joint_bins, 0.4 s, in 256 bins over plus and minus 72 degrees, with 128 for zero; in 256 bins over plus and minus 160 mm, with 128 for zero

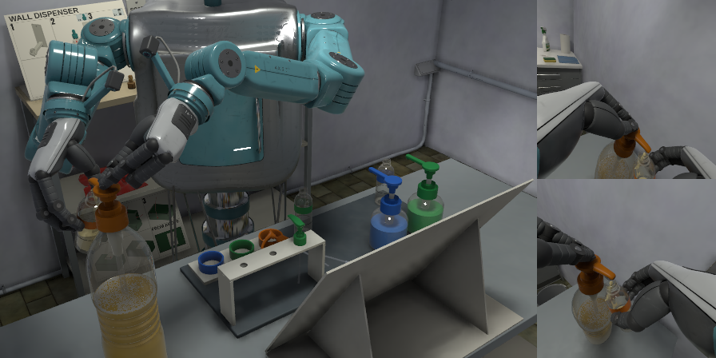R joints 69 14 -24 90 18 -105 75, 641 -172 286, 26 43 -87, 75 -65 -10, 31, tips 15 22 124, 24 68 125, 6 68 125. L joints 95 0 -65 58 49 -51 94, 686 -121 362, 22 -80 -56, -97 -25 -1, 0, tips 18 -42 124, 17 -51 126, 6 -45 63. Torso joints 312. Base. Camera 1332 50 707, -88 4 -48, 6 100 -2

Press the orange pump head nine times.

128 128 128 128 128 128 128 43 128 128 128 128 128 128 128 128 128 126 129 128 129 127 129 129 0 128 130 129 128 127 129 128 128 128 128 128 128 128
